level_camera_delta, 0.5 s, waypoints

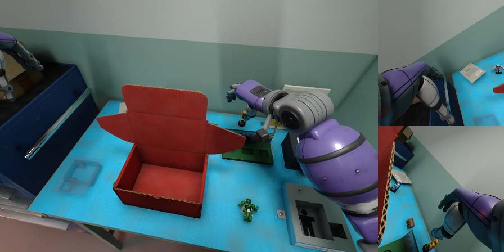R 152 371 426, -2 88 48, -52 -42 75, 54, tips 15 12 124, 24 81 126, 6 81 125, -10 40 67. L -382 236 367, -1 100 5, 5 5 -100, 96, tips 15 12 123, 21 -106 124, 4 -106 125, -13 -107 122. Base. Head -8 47. Camera 557, 0 73 68, 100 0 0

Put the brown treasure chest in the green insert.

R478567556488443479501t500500500m500500500r500500500 L500500500 B500500500
